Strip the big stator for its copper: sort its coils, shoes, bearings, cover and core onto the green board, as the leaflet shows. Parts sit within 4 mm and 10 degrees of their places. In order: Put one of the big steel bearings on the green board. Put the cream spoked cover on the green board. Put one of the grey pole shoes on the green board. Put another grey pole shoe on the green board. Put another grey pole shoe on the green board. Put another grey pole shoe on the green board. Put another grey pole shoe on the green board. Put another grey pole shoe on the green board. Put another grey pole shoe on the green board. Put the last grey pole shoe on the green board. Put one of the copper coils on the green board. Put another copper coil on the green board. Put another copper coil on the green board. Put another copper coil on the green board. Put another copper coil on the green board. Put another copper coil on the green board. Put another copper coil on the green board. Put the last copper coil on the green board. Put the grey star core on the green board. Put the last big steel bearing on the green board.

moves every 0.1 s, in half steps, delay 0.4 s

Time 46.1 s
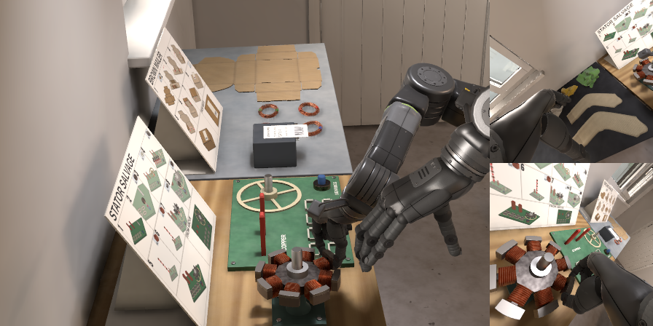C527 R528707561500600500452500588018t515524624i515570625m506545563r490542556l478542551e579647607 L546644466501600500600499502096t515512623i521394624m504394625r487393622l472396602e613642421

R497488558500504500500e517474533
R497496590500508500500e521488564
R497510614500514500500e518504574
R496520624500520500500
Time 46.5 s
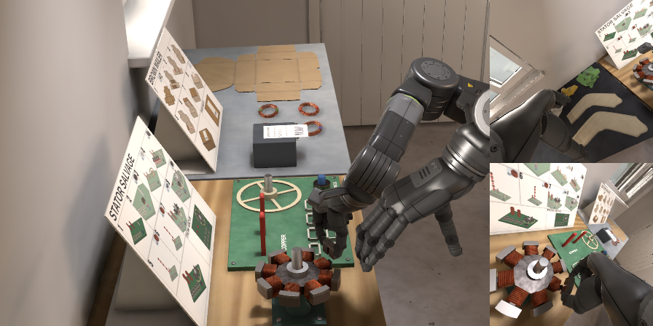C527 R528702561500600500452500588018t515524624i515570625m506545563r490542556l478542551e580645607 L546644466501600500600499502096t515512623i521394624m504394625r487393622l472396602e613642421

R496522628500524500500
R498526624500524500500
R498526624500524500500
R496528626500526500500
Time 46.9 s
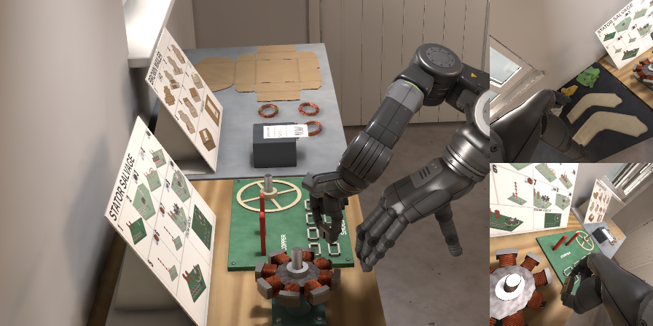C527 R528702575500600500456500590018t515524624i515570625m506545563r490542556l478542551e584641617 L546644466501600500600499502096t515512623i521394624m504394625r487393622l472396602e613643421

R496526626500526500500
R496528626502524500500
R496526624502524500500
R496528622502524500500
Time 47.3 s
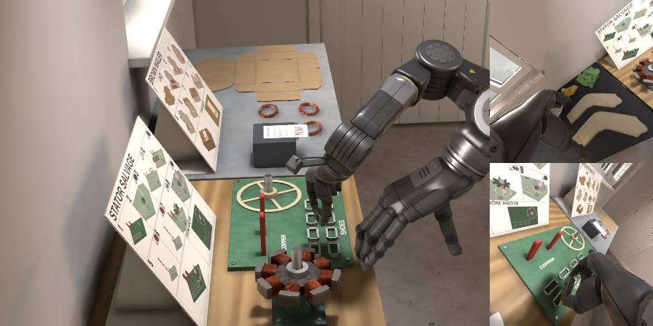C527 R526707599500600500470500596018t515524624i515570625m506545563r490542556l478542551e588645631 L546644466501600500600499502096t515512623i521394624m504394625r487393622l472396602e613643421

R497530616500524502500
R500532598500520502500
R501528568500516500500
R501516536502508500500
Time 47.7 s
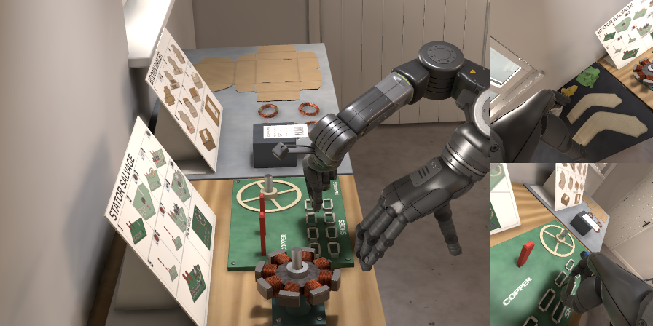C527 R525713623500600500487500599018t515524624i515570625m506545563r490542556l478542551e593650642 L546644466501600500600499502096t515512623i521394624m504394625r487393622l472396602e613643421

R501506514502504500500
hold
hold
hold
